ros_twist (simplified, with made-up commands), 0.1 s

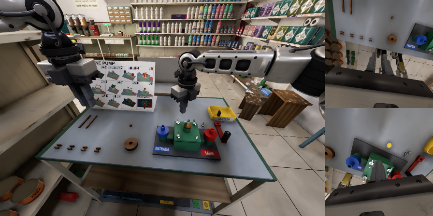R 495 -114 149, 0 0 -100, 49 -87 0, 0. L 412 211 262, 1 0 -100, -13 -99 0, 16. Base. Head -3 38. Camera 126 -4 453, 79 -4 -62, -5 -100 0

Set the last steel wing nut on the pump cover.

right_twist: {linear: {x: 0.050, y: -0.222, z: -0.088}, angular: {x: 0.02, y: -0.01, z: -1.00}}
right_gripper: {position: 0.027}
left_twist: {linear: {x: 0.000, y: 0.000, z: 0.000}, angular: {x: 0.00, y: 0.00, z: 0.00}}
left_gripper: {position: 0.016}
cmd_vel: {linear: {x: 0.000, y: 0.000}, angular: {z: 0.00}}
head: {pan: 0.00, tilt: 0.00}
